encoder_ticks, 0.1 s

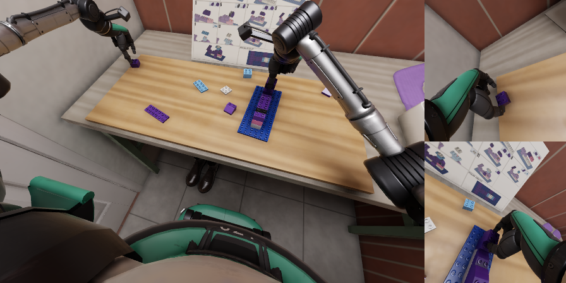R joints 63 17 -51 95 19 -99 58, 588 -52 79, 0 -2 -100, 98 -20 1, 15, tips 14 24 124, 15 65 125, 7 45 63, -10 43 56, -22 42 51. L joints 98 60 -97 57 84 -47 17, 656 523 60, 0 0 -100, -96 -28 0, 33, tips 15 -14 124, 15 -79 125, 6 -44 74, -10 -40 66, -21 -39 59. Torso joints 210. Base. Camera 141 20 420, 46 16 -87, 25 -97 -4
2765,2245,1472,3133,2263,926,2707,15,14,24,124,15,65,125,7,45,63,-10,43,56,-22,42,51,3164,2730,941,2694,2999,1517,2246,33,15,-14,124,15,-79,125,6,-44,74,-10,-40,66,-21,-39,59,210,0,0,2048

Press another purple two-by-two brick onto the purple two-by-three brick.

2761,2246,1470,3130,2262,928,2707,0,17,48,117,19,42,116,7,45,63,-11,42,56,-22,42,51,3164,2729,941,2693,2999,1516,2245,33,15,-14,124,15,-79,125,6,-44,74,-10,-40,65,-21,-39,59,210,0,0,2048
